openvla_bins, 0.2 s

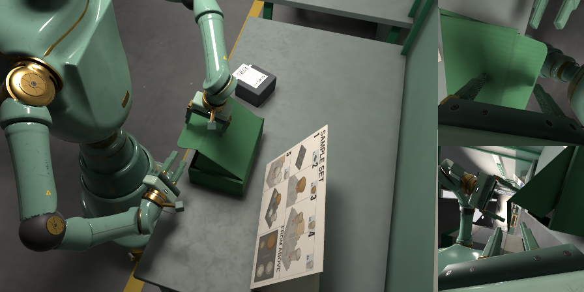R -121 42 1164, 44 -79 43, 43 61 67, 38. L -43 -61 1203, -22 49 84, -93 -37 -3, 100. Base. Camera 1155, -2 -56 -83

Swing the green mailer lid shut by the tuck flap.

133 131 122 110 123 123 20 128 128 128 128 128 128 233 128 128 128
